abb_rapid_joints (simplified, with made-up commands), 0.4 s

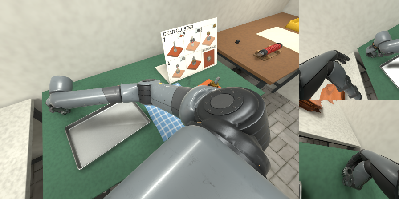R joints 55 17 -58 75 39 -57 26, 651 86 838, 1 -1 -100, 79 61 0, 30, tips 16 23 123, 26 70 125, 6 70 124, -14 65 121. L joints 105 108 -82 125 -87 69 -137, 459 232 1134, 0 0 -100, -100 0 0, 96, tips 17 13 122, 29 -106 123, 6 -107 125, -18 -107 121. Torso joints 632. Base. Camera 106 -48 1378, 46 -39 -80, -65 -76 0
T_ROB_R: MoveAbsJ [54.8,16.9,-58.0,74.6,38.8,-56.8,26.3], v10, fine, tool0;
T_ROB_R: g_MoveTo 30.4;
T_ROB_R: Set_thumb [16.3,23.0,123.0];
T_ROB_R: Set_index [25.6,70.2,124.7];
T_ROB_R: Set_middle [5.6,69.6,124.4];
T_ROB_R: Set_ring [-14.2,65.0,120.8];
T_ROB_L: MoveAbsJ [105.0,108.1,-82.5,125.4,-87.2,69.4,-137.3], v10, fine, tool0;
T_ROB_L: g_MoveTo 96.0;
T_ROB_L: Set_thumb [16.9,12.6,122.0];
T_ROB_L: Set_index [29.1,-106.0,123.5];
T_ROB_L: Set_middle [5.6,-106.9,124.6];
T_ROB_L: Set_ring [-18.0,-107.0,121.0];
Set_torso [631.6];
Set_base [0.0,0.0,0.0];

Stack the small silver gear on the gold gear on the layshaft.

T_ROB_R: MoveAbsJ [56.4,18.6,-57.9,77.2,40.5,-58.8,27.2], v40, fine, tool0;
T_ROB_R: g_MoveTo 15.4;
T_ROB_R: Set_thumb [18.4,37.6,120.2];
T_ROB_R: Set_index [24.6,59.1,122.7];
T_ROB_R: Set_middle [5.6,63.6,123.1];
T_ROB_R: Set_ring [-14.2,63.0,120.8];
T_ROB_L: MoveAbsJ [105.1,108.1,-82.4,125.4,-87.1,69.5,-137.3], v10, fine, tool0;
